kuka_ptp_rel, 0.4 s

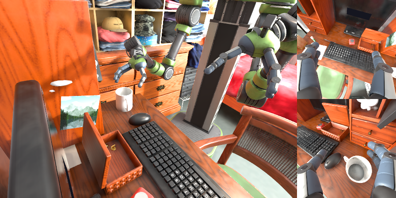R joints 13 17 117 63 -94 66, 655 -187 171, 84 26 -49, 29 -96 0, 103, tips 0 -60 146, 12 59 146, -12 60 147. L joints 12 46 113 55 -107 98, 697 231 352, 78 -5 -62, -6 -100 0, 126, tips 0 75 145, 12 -74 147, -12 -74 147. Torso joints 435. Camera 1116 263 510, -68 -48 -56, -62 79 7

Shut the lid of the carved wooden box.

R: PTP_REL {A1 -10.61, A2 7.96, A3 -7.71, A4 -12.55, A5 9.57, A6 7.08}
R: GRIP(85.7)
R: SET_thumb({thumb_x 0.0, thumb_y 7.7, thumb_z 0.0})
R: SET_index({index_x 0.0, index_y -7.7, index_z 0.0})
R: SET_middle({middle_x 0.0, middle_y -8.1, middle_z -0.1})
L: PTP_REL {A1 0.02, A2 -0.01, A3 0.08, A4 0.03, A5 -0.03, A6 0.05}
